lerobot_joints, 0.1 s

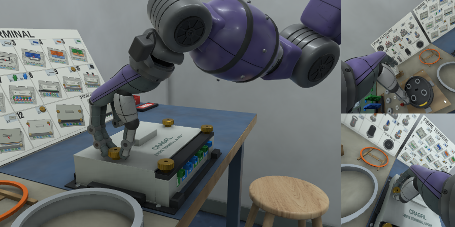R joints 39 8 -57 102 -7 -91 62, 422 36 73, 0 1 -100, 100 -9 0, 15, tips 15 32 124, 23 63 125, 6 61 125, -10 43 56. L joints 64 91 -57 125 62 -55 43, 411 353 255, 0 0 -100, -100 0 0, 96, tips 15 12 123, 21 -106 124, 4 -106 125, -13 -107 122. Torso joints 511. Base. Camera 156 400 245, 41 -88 -25, -91 -42 -1
{"right_j1.pos": 38.8, "right_j2.pos": 8.4, "right_j3.pos": -57.1, "right_j4.pos": 101.8, "right_j5.pos": -7.1, "right_j6.pos": -90.7, "right_j7.pos": 62.1, "right_grip.pos": 16, "right_thumb_x.pos": 14.9, "right_thumb_y.pos": 31.7, "right_thumb_z.pos": 124.2, "right_index_x.pos": 23.2, "right_index_y.pos": 63.2, "right_index_z.pos": 124.8, "right_middle_x.pos": 6.1, "right_middle_y.pos": 60.9, "right_middle_z.pos": 124.7, "right_ring_x.pos": -10.3, "right_ring_y.pos": 43.0, "right_ring_z.pos": 55.9, "left_j1.pos": 64.1, "left_j2.pos": 90.7, "left_j3.pos": -57.2, "left_j4.pos": 124.7, "left_j5.pos": 61.6, "left_j6.pos": -54.6, "left_j7.pos": 43.4, "left_grip.pos": 100, "left_thumb_x.pos": 15.0, "left_thumb_y.pos": 12.0, "left_thumb_z.pos": 123.1, "left_index_x.pos": 21.1, "left_index_y.pos": -105.7, "left_index_z.pos": 124.2, "left_middle_x.pos": 3.9, "left_middle_y.pos": -106.2, "left_middle_z.pos": 125.3, "left_ring_x.pos": -12.6, "left_ring_y.pos": -106.9, "left_ring_z.pos": 121.5, "t1.pos": 510.8, "forward.pos": 0.0, "left.pos": 0.0, "turn_left.pos": 0.0}

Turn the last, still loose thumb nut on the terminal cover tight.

{"right_j1.pos": 38.4, "right_j2.pos": 2.6, "right_j3.pos": -56.5, "right_j4.pos": 96.9, "right_j5.pos": -14.4, "right_j6.pos": -98.8, "right_j7.pos": 72.1, "right_grip.pos": 16, "right_thumb_x.pos": 15.3, "right_thumb_y.pos": 32.0, "right_thumb_z.pos": 124.2, "right_index_x.pos": 23.3, "right_index_y.pos": 64.6, "right_index_z.pos": 124.8, "right_middle_x.pos": 6.0, "right_middle_y.pos": 61.9, "right_middle_z.pos": 124.7, "right_ring_x.pos": -10.3, "right_ring_y.pos": 41.9, "right_ring_z.pos": 56.4, "left_j1.pos": 63.9, "left_j2.pos": 90.6, "left_j3.pos": -57.4, "left_j4.pos": 124.6, "left_j5.pos": 61.5, "left_j6.pos": -54.6, "left_j7.pos": 43.5, "left_grip.pos": 100, "left_thumb_x.pos": 15.0, "left_thumb_y.pos": 12.0, "left_thumb_z.pos": 123.1, "left_index_x.pos": 21.1, "left_index_y.pos": -105.6, "left_index_z.pos": 124.2, "left_middle_x.pos": 3.9, "left_middle_y.pos": -106.2, "left_middle_z.pos": 125.3, "left_ring_x.pos": -12.6, "left_ring_y.pos": -106.9, "left_ring_z.pos": 121.5, "t1.pos": 511.6, "forward.pos": 0.1, "left.pos": -0.2, "turn_left.pos": 0.0}
